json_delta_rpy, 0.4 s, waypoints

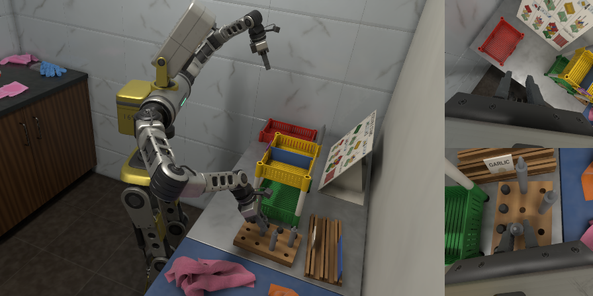R 480 -279 71, 57 -2 -82, -2 -100 1, 19. L 407 332 440, 42 7 -91, 18 -98 0, 30. Base. Camera 399 -1223 936, -8 85 -52, 99 15 9

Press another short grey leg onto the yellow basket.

{"right": {"position": {"x": 0.8, "y": 0.5, "z": 23.2}, "rotation": {"roll": 0.3, "pitch": -0.1, "yaw": 0.0}, "grip": 0.00}, "left": {"position": {"x": 0.0, "y": 0.0, "z": 0.1}}}
